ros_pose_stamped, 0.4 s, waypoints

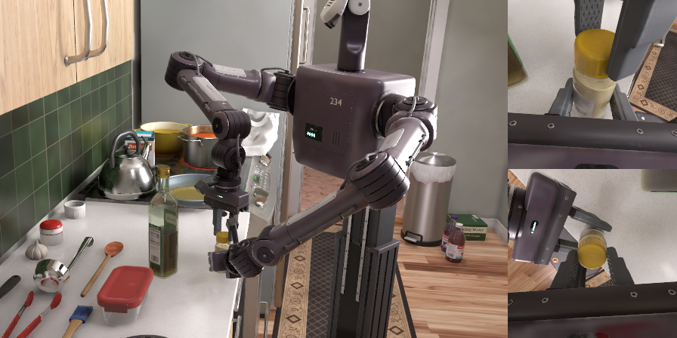R 399 -78 121, 1 -1 -100, 18 -98 1, 38. L 399 -87 45, -33 -84 -43, -93 37 -1, 42. Camera 1264 963 718, -65 -70 -30, -75 66 5
right_pose: {position: {x: 0.3991, y: -0.0785, z: 0.1214}, orientation: {x: 0.996, y: 0.092, z: 0.003, w: 0.003}}
right_gripper: {position: 0.0378}
left_pose: {position: {x: 0.3993, y: -0.0865, z: 0.0447}, orientation: {x: 0.475, y: -0.699, z: 0.303, w: 0.440}}
left_gripper: {position: 0.0422}

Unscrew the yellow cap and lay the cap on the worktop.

right_pose: {position: {x: 0.3985, y: -0.0777, z: 0.1218}, orientation: {x: 0.994, y: 0.114, z: 0.003, w: 0.003}}
right_gripper: {position: 0.0004}
left_pose: {position: {x: 0.3999, y: -0.0870, z: 0.0455}, orientation: {x: 0.475, y: -0.698, z: 0.303, w: 0.441}}
left_gripper: {position: 0.0326}
